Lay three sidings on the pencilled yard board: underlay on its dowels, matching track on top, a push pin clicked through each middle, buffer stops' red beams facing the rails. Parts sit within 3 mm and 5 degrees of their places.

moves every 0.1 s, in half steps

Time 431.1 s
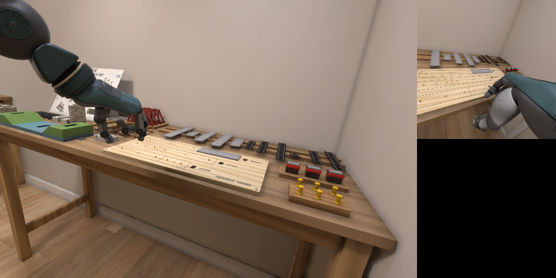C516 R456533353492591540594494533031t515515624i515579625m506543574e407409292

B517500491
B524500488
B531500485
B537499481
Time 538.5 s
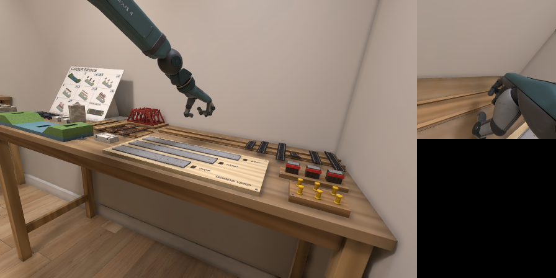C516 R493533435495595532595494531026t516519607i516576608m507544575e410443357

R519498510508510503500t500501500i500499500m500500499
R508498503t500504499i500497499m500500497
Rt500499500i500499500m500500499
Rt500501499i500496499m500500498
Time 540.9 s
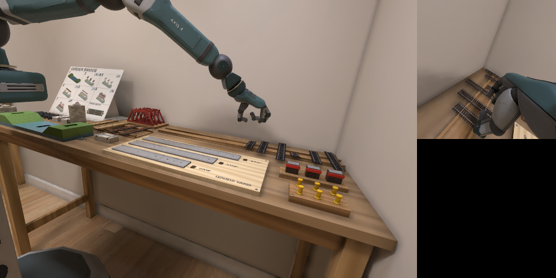C516 R543532425514593533597494476022t516521606i517573607m507544575e430445398

hold
hold
hold
hold
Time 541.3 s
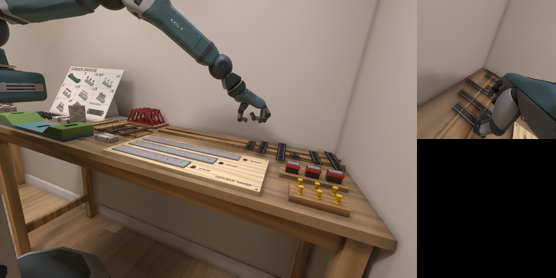C516 R543532425514593533597494476022t516521606i517573607m507544575e430445398

hold
R500502500
R498512494506506501500
R496524488511514502500
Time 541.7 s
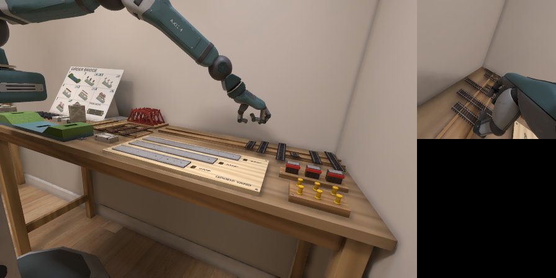C516 R543534424514593535596495473022t516521606i517573607m507544575e430446397

R495532484514516502500
R495534484514516502500
R495530486513514500500
R497522490510512500500
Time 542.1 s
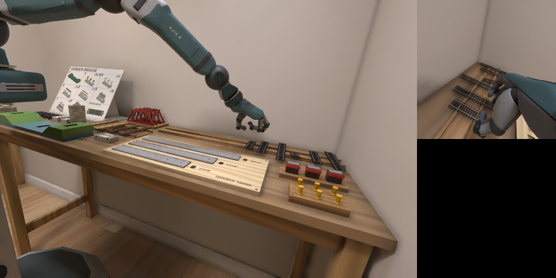C516 R542540421518589542593499462022t516521606i517573607m507544575e431448396

R498512494
hold
hold
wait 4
R504512515502500499500
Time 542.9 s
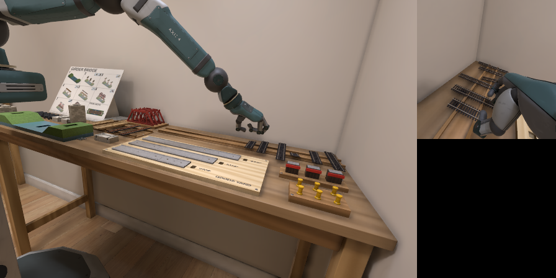C516 R542541421518589542592500461022t516521606i517573607m507544575e432448396

R508524531504500499500
R512536543506500498500
R512538546506498498500
R509536536
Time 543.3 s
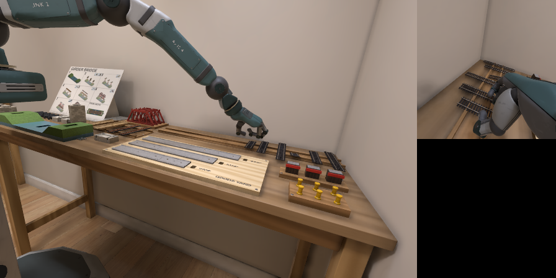C516 R544547428519587546592500461022t516521606i517573607m507544575e433456399

R505532524503500498500
R502526509
R500518503
R500512500500500500500
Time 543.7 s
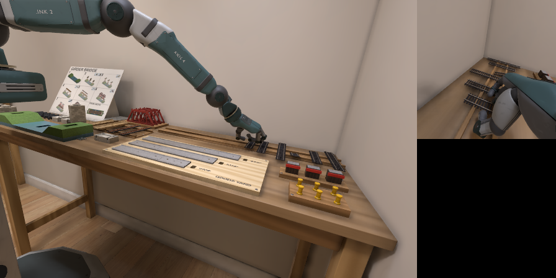C516 R545553431520586547592500461022t516521606i517573607m507544575e434461401

R500508500
R497504502
R491500504
R488498504502500499500
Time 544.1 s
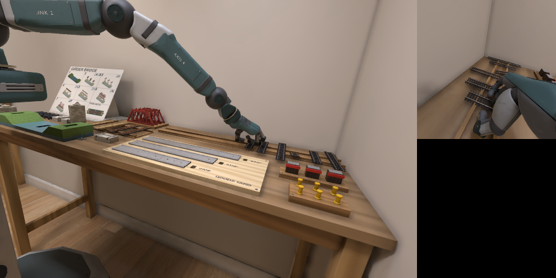C516 R544554432520586547592500462022t516521606i517573607m507544575e434462401

R488500504
R489500506
R489500506
R500492500
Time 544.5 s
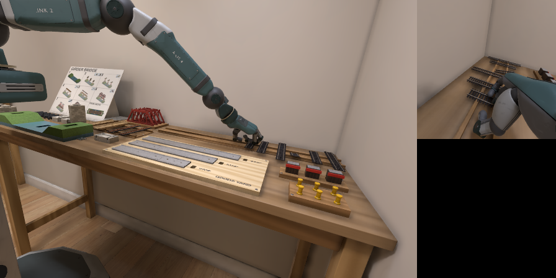C516 R542554433520586548592500462022t516521606i517573607m507544575e434459401

R509488496
R511490494
hold
hold
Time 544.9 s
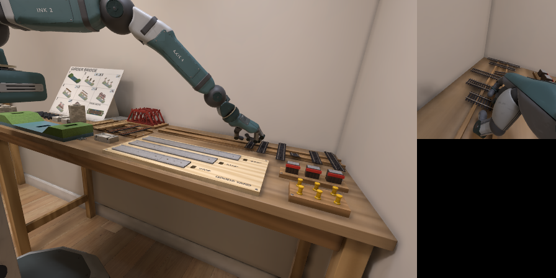C516 R544552432520586547592500461022t516521606i517573607m507544575e434459401

R500498500
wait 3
R506498498498500501500
R512498496
R510504497
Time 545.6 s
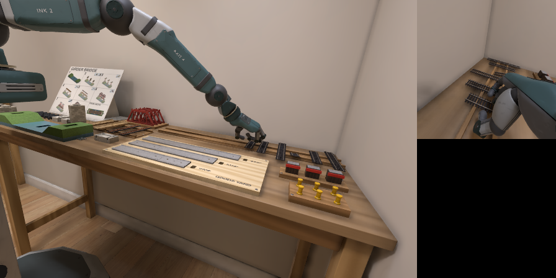C516 R545552432519586547592500462022t516521606i517573607m507544575e434460401

R506512498
R502512499
R499508498
R494504502
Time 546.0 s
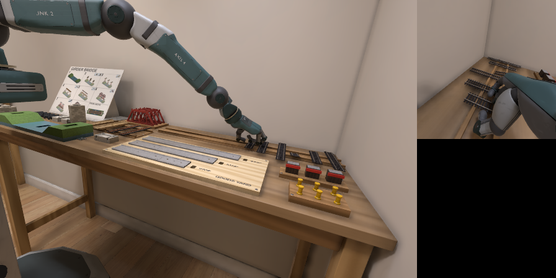C516 R546554432519586547592500461022t516521606i517573607m507544575e435463401

R490502503
R489500506
R486500505502500499500
R486500505
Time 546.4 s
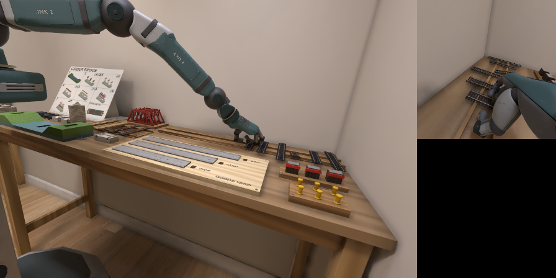C516 R543554432520586547592500462022t516521606i517573607m507544575e434461401

R489498506
R501492502
R510488497498500501500
R509490496
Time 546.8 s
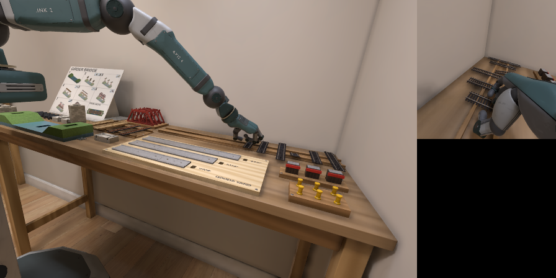C516 R543553433519586547592500462022t516521606i517573607m507544575e434459401

hold
hold
hold
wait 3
R503504498
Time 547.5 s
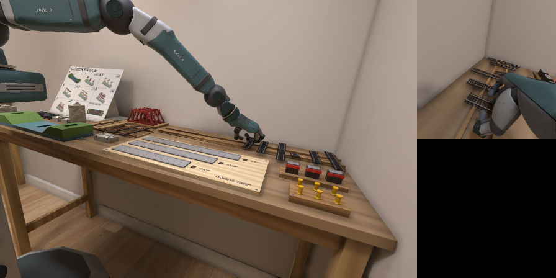C516 R544552432519586547592500462022t516521606i517573607m507544575e434459401

R508508497
R506512498
R503512498
R502510499
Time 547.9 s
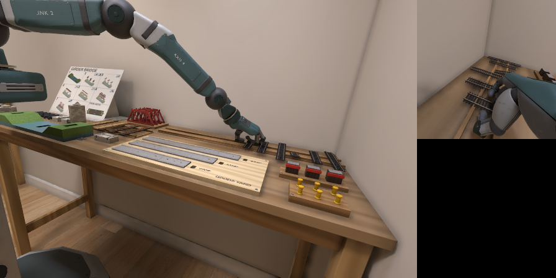C516 R545555432519586547592500461022t516521606i517573607m507544575e434462401

R502508499502500499500
hold
hold
R499500498500500500500
Rt501505500i500495500
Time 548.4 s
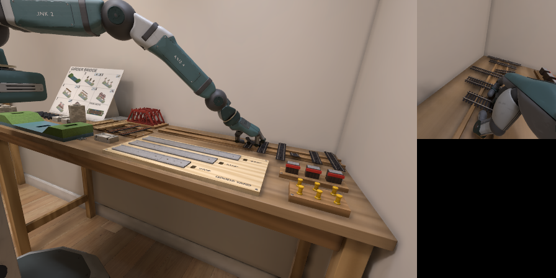C516 R545556432520586547592500461022t516521606i517573607m507544575e435463401

R500500500
hold
Ri501495500
Rt500501500
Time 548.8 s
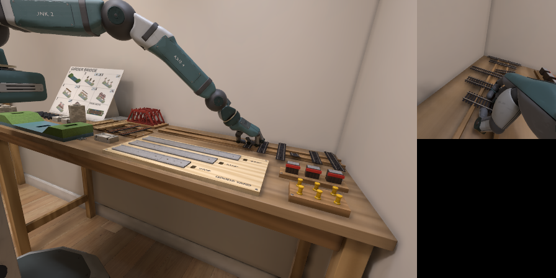C516 R545556432520586547592500461014t517526606i517567607m507544575e435463401

Rt500497500i501495500
Rt500499500i500499500m500500499
Rt500502499i500498499m500500497
hold
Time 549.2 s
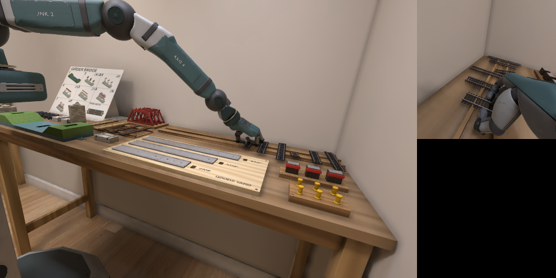C516 R545556432520586547592500461014t517525606i518565608m507544573e435463401

Rt500504499i500497499m500500497
Rm500500497
Rm500500497
Rm500500497
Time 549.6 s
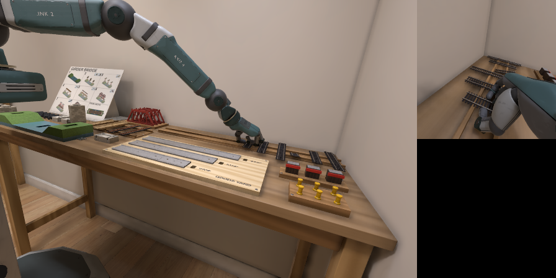C516 R545555432520586547592500461014t517526607i517566608m507544569e435463401

R500494500
R500480500m500500497
R494462499497498500500
R487444500494496499500
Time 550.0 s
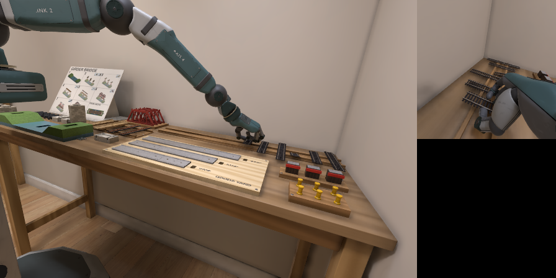C516 R544550431520586547593499462013t517526607i517566608m507544566e434460401

R473440498490490500500
R455450496482482499500
R441462494476476498500
R438470494476474498500
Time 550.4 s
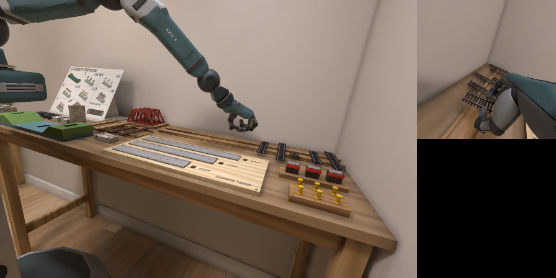C516 R534541430516592537597494475013t517526607i517566608m507544566e430445400

R439474496476474498500
R438478497476474501500
R438478497476474501500
R438476494477474500500
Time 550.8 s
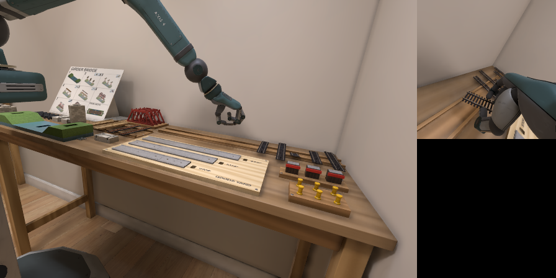C516 R521536428511597523599490494013t517526607i517566608m507544566e423432400

R438476494476474498500
R438478494476474498500
R438478494477474500500
R438478494477474500500
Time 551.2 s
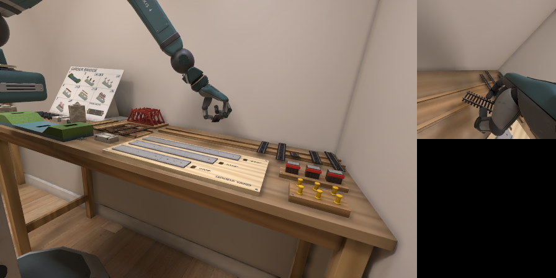C516 R509532426510599509598489515013t517526607i517566608m507544566e416422399

R438478494477472500500
R440478493476472498500
R445480494479476498500
R454484495484480499500
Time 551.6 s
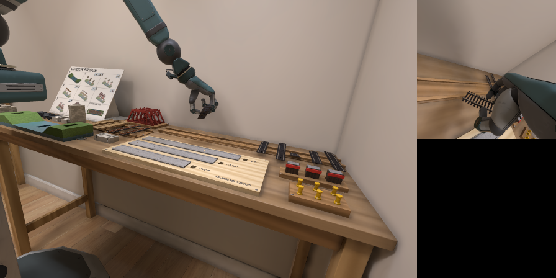C516 R497527424511599495594491534013t517526607i517566608m507544566e408413398

R468490497488486501500
hold
hold
R500500500
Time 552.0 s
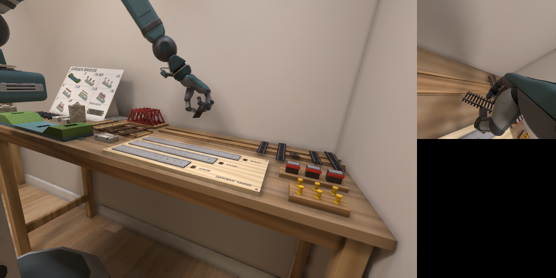C516 R494526423511599492592493539013t517526607i517566608m507544566e405411398

hold
B498500502
B491500509
B480500518
B469499524
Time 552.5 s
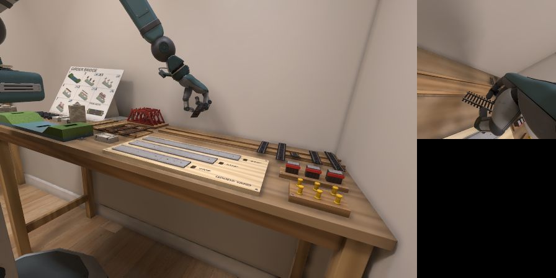C516 R491527426511599492590493542013t517526607i517566608m507544566e403411397

R499498498 B459499528
B451499536
B443499544
B437498552
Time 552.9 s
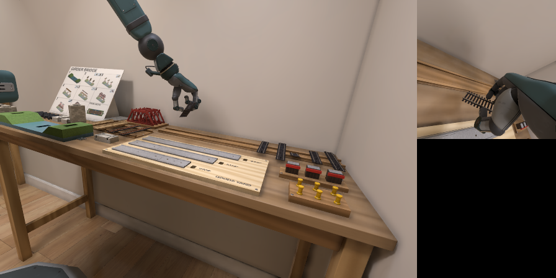C516 R481526423512599494585493552013t517526607i517566608m507544566e397411384

B433498557
R498500501 B431497561
R499500503 B429497563
Rt499502499i501495498m500501499 B429497564
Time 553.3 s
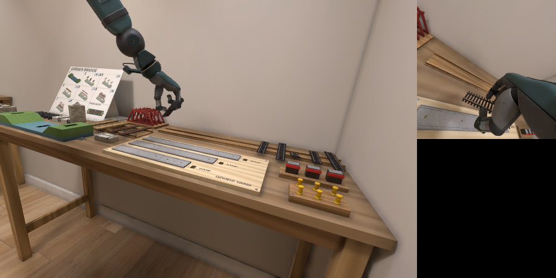C516 R466526417513599496574493567013t517526607i517566608m507544566e391411363

B432497562
B435497560
B441498555
B447498548
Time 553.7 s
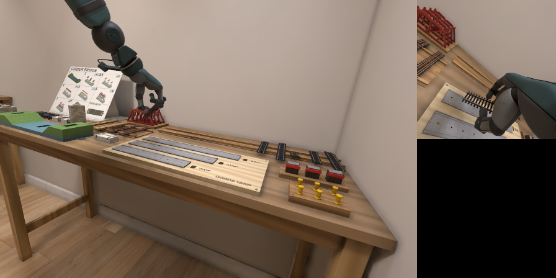C516 R454526408514599499562493578014t517526607i517566608m507545565e389411343

B456499543
R500502502 B465499534
B475500524
B485500515
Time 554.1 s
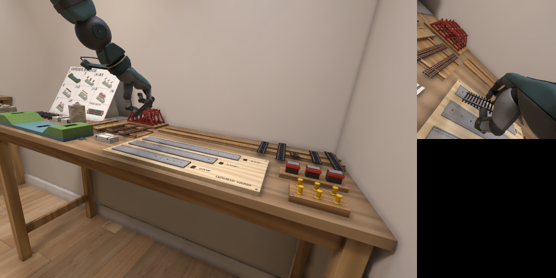C516 R448526403514599500554493584014t517526607i517566608m507545565e389411332

R502500500
hold
hold
hold
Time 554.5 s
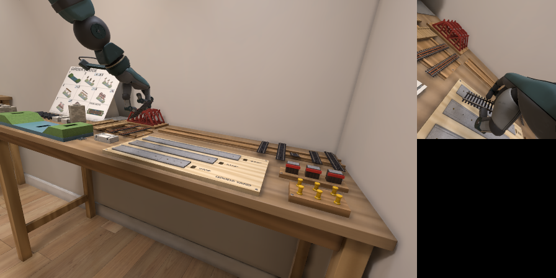C516 R447527403514599500553493584014t517526607i517566608m507545565e389411331

hold
hold
hold
hold
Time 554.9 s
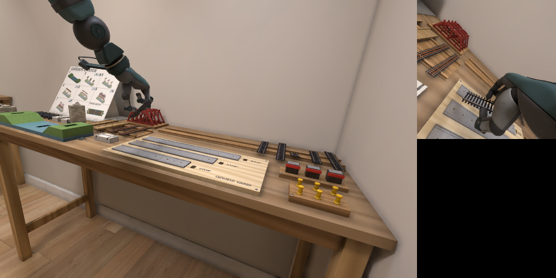C516 R447526403514599500553493584014t517526607i517566608m507545565e389411331

R498514502496494496500
R496526504492486492500
R494532504492484492500
R494528502492486492500
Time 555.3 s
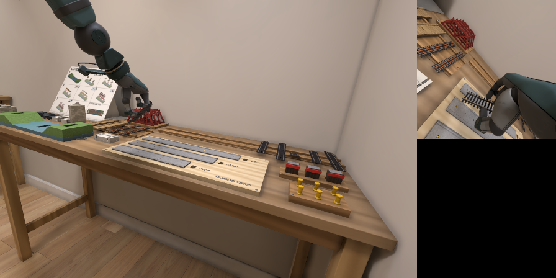C516 R446531403518598497546495588014t517526607i517566608m507545565e390413333

R496524502494488494500
R496520504494490494500
R498514502
hold
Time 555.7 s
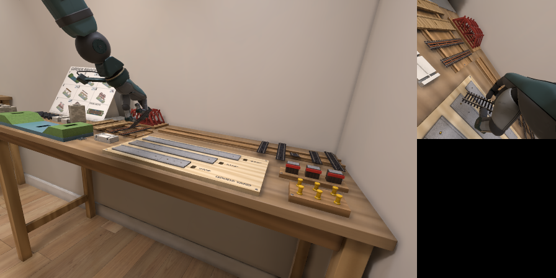C516 R446535404522597494540497592014t517526607i517566608m507545565e391416336

R500500500500500500500
hold
hold
hold
hold
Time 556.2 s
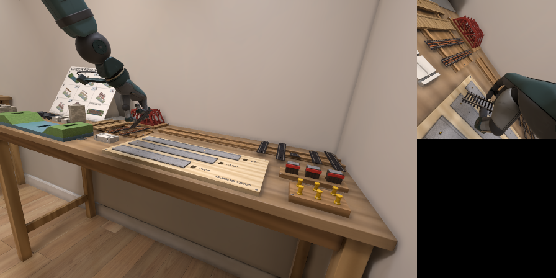C516 R446535404522597494540497592014t517526607i517566608m507545565e391416336

R504520504
R510542506
R512556506500502500500
R512552504
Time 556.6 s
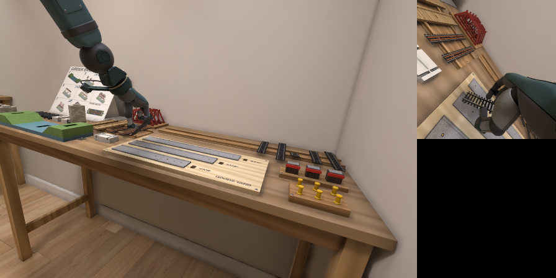C516 R448542405521597494540497592014t517526607i517566608m507545565e395420339

R512548498
R516542496500500498500
R514534496500500498500
R508524496500500498500
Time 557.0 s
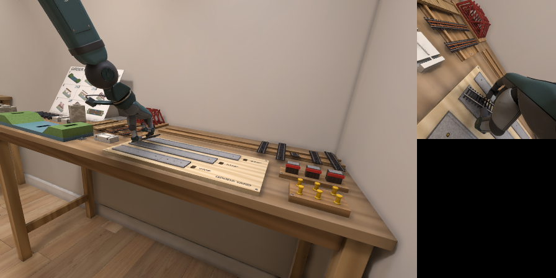C516 R450551404522597494541497591014t516526607i518566608m507545565e398427342

R504516496
R502510498
R500504500
R500498500
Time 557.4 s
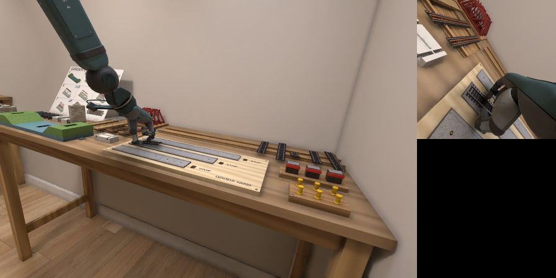C516 R451553404523597494541497591014t516526607i518566608m507545565e399428343

hold
hold
hold
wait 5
R498500500500502502500
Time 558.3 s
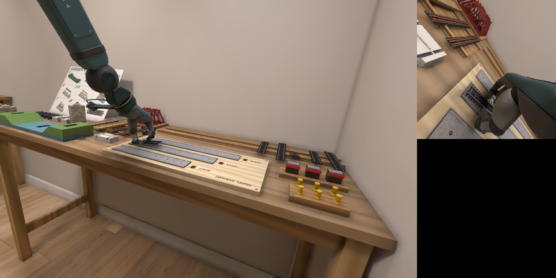C516 R451553404523597494541496591014t517526607i518566608m507545565e399428343

R498500500502504504500
hold
R498500500502502502500
R498500500500502502500
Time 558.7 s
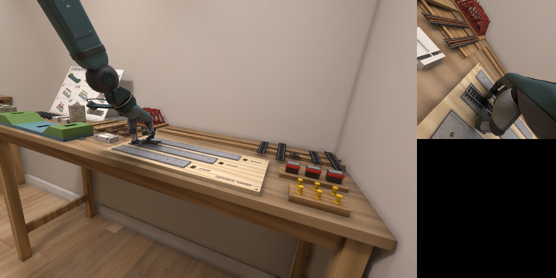C516 R451553404521598494543496590014t516526607i518566608m507545565e399428343

hold
R500502500
hold
R500502500t500501499i501497499
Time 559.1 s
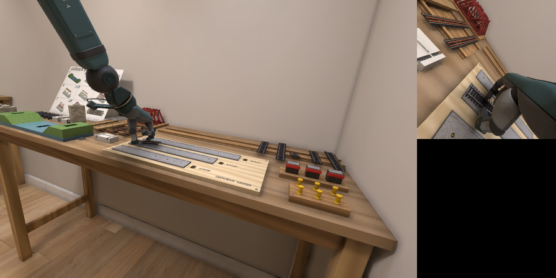C516 R450553404520598494543497590014t516526607i518566608m507545565e399428343

Ri500499500
Rt500499500i500501500
Rt499496500i499503500
Rt499494500i499505499
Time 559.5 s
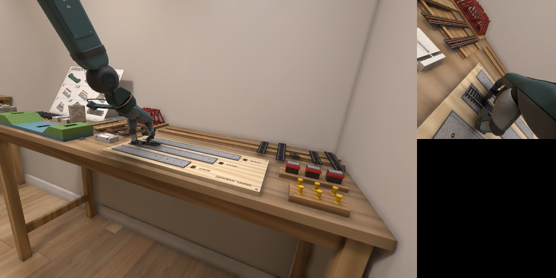C516 R450553404520598494543497590015t516525607i517567608m507545565e399428343

Rt500495500i499506500m500499504
Rt501498500m500500506
Ri500502500m500500506
Rm500500505
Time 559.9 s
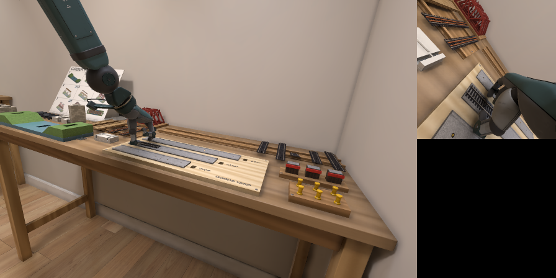C516 R450553404520598494543497590022t516521607i517572608m507544570e399428343

Rm500499504
hold
hold
R500486500
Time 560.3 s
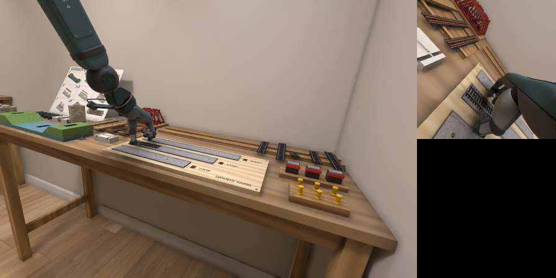C516 R450553404520598494543497590022t517521607i517572608m507543574e399428343

R502472502
R506458514504506504500
R515452530508512508500
R525458547512518512500
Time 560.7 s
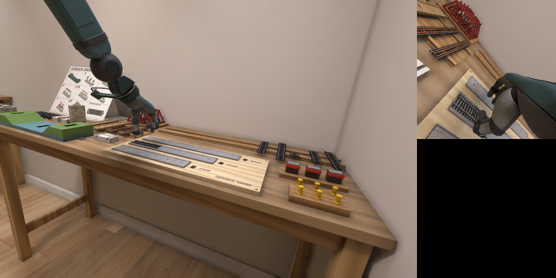C516 R452545408516599497549495587022t517521607i517572608m507543574e398425341

R532468561514524516500
R534476569517526518500
R534478571519526517500
R534478571519526517500
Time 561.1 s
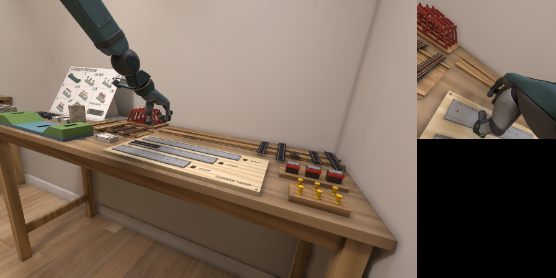C516 R459540423504600506565493576022t517521607i517572608m507543574e399429344

R532480571519526517500
R532480573519526517500
R530480573519526517500
R528480573519526517500
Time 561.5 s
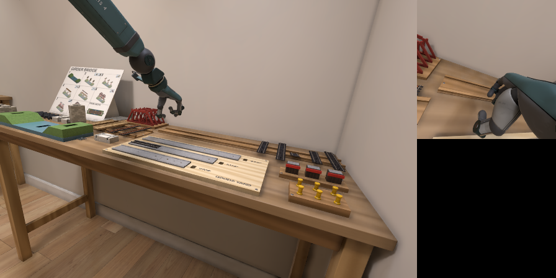C516 R465535438493598519579494562022t517521607i517572608m507543574e401438349

R526480571519526517500i500501500
R524484561516522516500
R517488548512516512500
R509492526508508506500
